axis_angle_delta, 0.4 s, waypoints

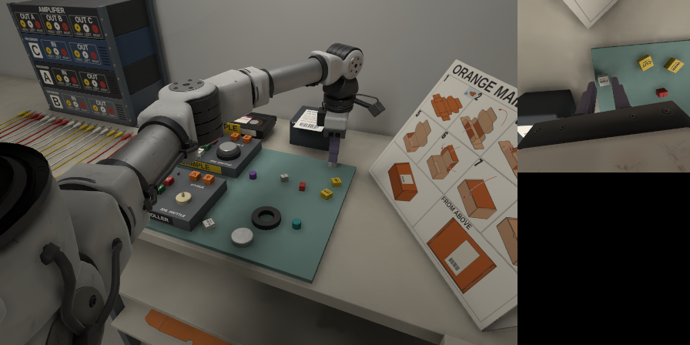R 920 13 26, 0 0 -100, -96 -27 0, 28. Base. Camera 227 -218 470, 69 45 -57, 52 -85 -4

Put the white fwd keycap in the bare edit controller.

position: 0.1 0.1 -2.1
base: 0.0 0.0 0.0
